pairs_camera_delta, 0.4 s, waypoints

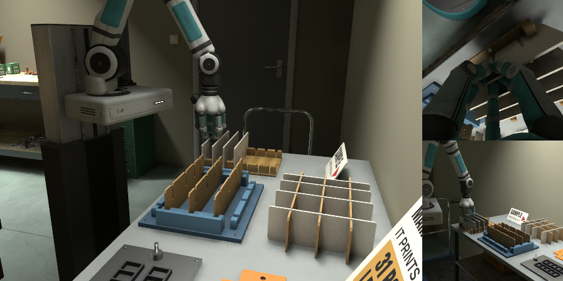R -4 -11 1233, 0 96 28, 96 8 -28, 14, tips 0 -11 147, 11 -4 148, 10 14 147, -10 15 147, -11 -3 149. Base. Camera 416, 0 -96 -28

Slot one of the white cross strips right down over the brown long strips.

position x=+0 y=+0 z=+0 grip=-14 thumb thumb_x=+0 thumb_y=+5 thumb_z=-3 index index_x=-9 index_y=+3 index_z=-5 middle middle_x=-4 middle_y=-6 middle_z=-3 ring ring_x=+2 ring_y=-4 ring_z=-2 little little_x=+11 little_y=+4 little_z=-5 | base forward=+0 left=+0 turn_left=+0.0
